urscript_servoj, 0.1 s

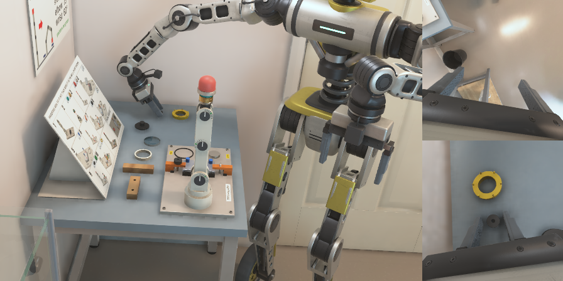R joints 34 74 -112 37 152 -74 -11, 95 -600 20, -34 45 -83, 80 60 0, 42. L joints 90 38 -76 77 -93 104 -142, 528 235 353, 0 0 -100, 0 100 0, 110. Torso joints 455. Base. Camera 1469 452 936, -74 -44 -51, -55 83 8
servoj([0.5881, 1.2834, -1.9628, 0.6459, 2.6488, -1.2900, -0.1929]) # right
rq_move(158) # right
servoj([1.5715, 0.6689, -1.3219, 1.3394, -1.6285, 1.8133, -2.4783]) # left
rq_move(0) # left
set_torso([0.455])
set_base([0.000, 0.000, 0.0000])

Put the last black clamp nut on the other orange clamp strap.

servoj([0.5919, 1.2844, -1.9624, 0.6452, 2.6454, -1.2932, -0.1912]) # right
rq_move(228) # right
set_base([0.000, 0.000, 0.0004])
